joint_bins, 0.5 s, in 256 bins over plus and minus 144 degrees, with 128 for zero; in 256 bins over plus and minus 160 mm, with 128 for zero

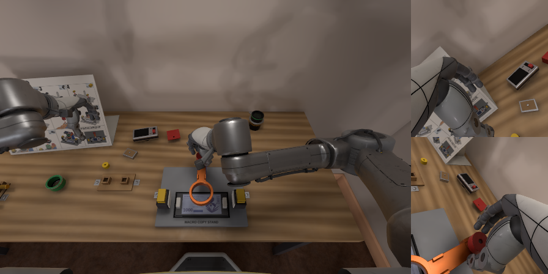R joints 51 36 -76 136 24 -85 68, 460 18 155, -1 -1 -100, 82 57 -1, 46, tips 14 20 134, 26 81 136, 6 83 135, -11 44 66. L joints 22 86 -37 132 44 -59 63, 542 392 213, 0 0 -100, -100 1 0, 73, tips 11 -7 134, 25 -96 136, 7 -95 135, -11 -43 71. Torso joints 786. Base. Head 0 52. Camera 130 3 678, 62 0 -79, 0 -100 0

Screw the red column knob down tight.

143 136 122 121 167 160 73 117 128 128 128 128 128 128 129 127 128 128 128 130 128 128 128 128 128 128 128 179 128 128 128 128 128 128 128 128 128 128 128 128 128 128 128 128 128 128
